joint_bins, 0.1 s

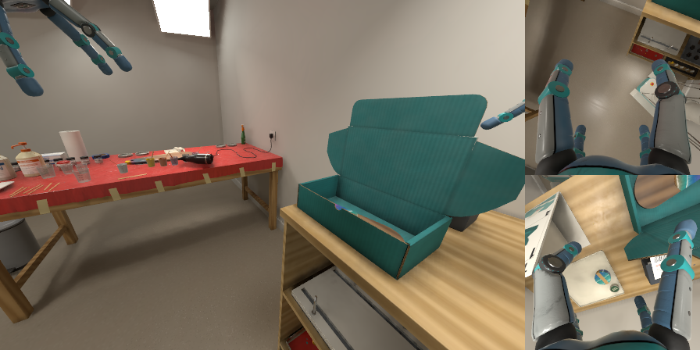R joints 80 104 -74 113 105 -87 72, 362 -473 270, 1 -3 -100, 71 -70 2, 108, tips 0 -61 123, 94 0 111, 0 60 123, -93 0 111. L joints 76 65 -43 106 -88 93 -33, 487 235 348, 30 -23 -93, -5 -97 22, 126, tips 0 73 123, 73 0 123, 0 -73 123, -73 0 123. Torso joints 518. Base. Camera 169 -9 302, 93 -9 -35, -10 -100 0

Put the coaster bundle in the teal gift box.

121 135 125 119 128 134 104 218 128 128 128 128 128 128 128 128 128 128 128 128 128 128 128 128 128 128 128 255 128 128 128 128 128 128 128 128 128 128 128 128 128 128 128 128
